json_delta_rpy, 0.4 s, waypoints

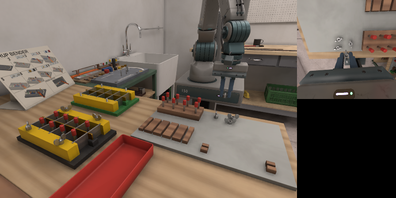R 366 146 118, 0 0 -100, 5 -100 0, 16. Base. Camera 1043 167 371, -81 -43 -40, -46 89 -3

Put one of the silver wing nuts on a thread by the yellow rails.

{"arm": {"position": {"x": -2.0, "y": -149.9, "z": 2.5}, "rotation": {"roll": -0.2, "pitch": 0.4, "yaw": -2.8}, "grip": 0.00}}
